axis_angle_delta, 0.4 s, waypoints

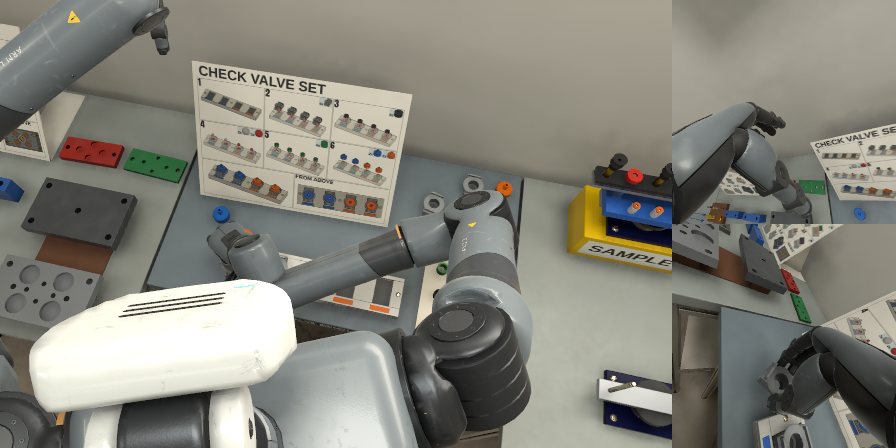R 424 51 64, 0 -1 -100, 90 45 0, 38, tips 17 18 124, 26 73 125, 6 72 125, -13 42 57. L 625 47 506, 0 0 -100, -100 0 0, 96, tips 17 13 122, 29 -106 123, 6 -107 125, -18 -107 121. Camera 24 -73 1032, 41 -9 -91, -21 -98 0

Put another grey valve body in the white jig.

right position: -1.8 -5.7 1.0; rotation: 0.01 0.02 1.00 17.0; gripper: 2.3; thumb: 0.1 1.4 -0.2; index: -0.1 -0.7 -0.1; middle: 0.0 -0.7 -0.2; ring: 0.0 0.0 0.0
left position: 0.0 0.0 0.0; rotation: 0.87 0.06 -0.49 0.1
